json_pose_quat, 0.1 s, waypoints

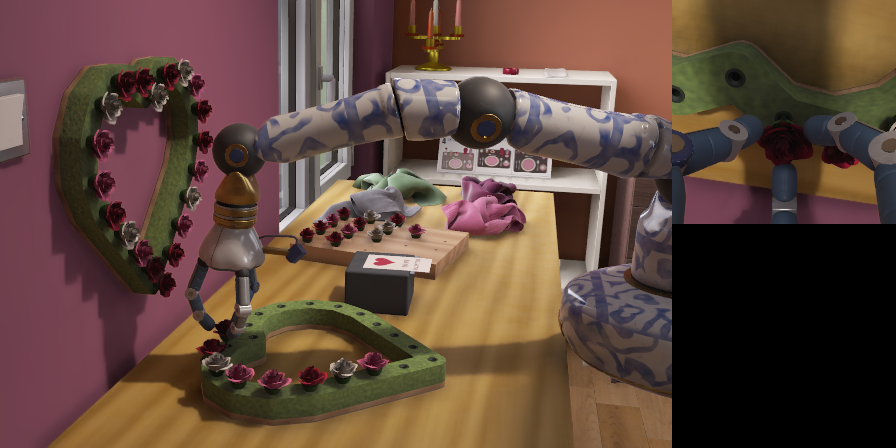R 698 205 74, 9 2 -100, 30 95 4, 32, tips 0 -24 146, 20 12 146, -20 12 146. Base. Camera 305 1253 529, 21 -94 -27, -97 -22 1
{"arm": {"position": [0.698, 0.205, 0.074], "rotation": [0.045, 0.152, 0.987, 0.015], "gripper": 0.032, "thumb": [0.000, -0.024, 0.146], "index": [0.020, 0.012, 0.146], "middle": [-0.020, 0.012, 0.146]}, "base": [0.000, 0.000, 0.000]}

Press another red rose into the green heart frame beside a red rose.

{"arm": {"position": [0.698, 0.205, 0.064], "rotation": [0.046, 0.153, 0.987, 0.017], "gripper": 0.030}, "base": [0.000, 0.000, 0.001]}
